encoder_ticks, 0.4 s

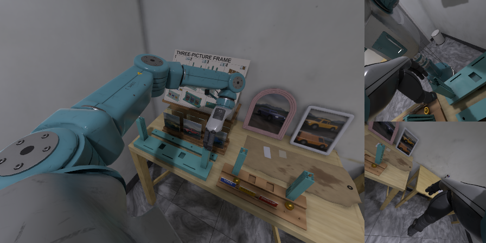R joints 63 90 -46 139 69 -73 53, 396 -334 283, 0 0 -100, 100 0 0, 96, tips 15 -12 123, 21 106 124, 4 106 125. L joints 101 43 -108 72 127 -101 -129, 450 297 189, -2 -1 -100, 91 40 -2, 50, tips 15 -14 124, 21 -79 125, 4 -80 125. Torso joints 317. Base. Head 51 39. Camera 119 66 604, 49 60 -63, 77 -64 0
2766,3069,1524,3632,2833,1216,2646,96,15,-12,123,21,106,124,4,106,125,3192,2537,819,2864,3493,897,575,50,15,-14,124,21,-79,125,4,-80,125,317,0,0,2048,2623,2496

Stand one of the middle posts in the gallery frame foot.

2765,3069,1523,3633,2831,1217,2646,96,15,-12,123,21,106,124,4,106,125,3204,2594,849,2894,3559,1006,812,50,15,-14,124,21,-79,125,4,-80,125,318,0,0,2048,2623,2496
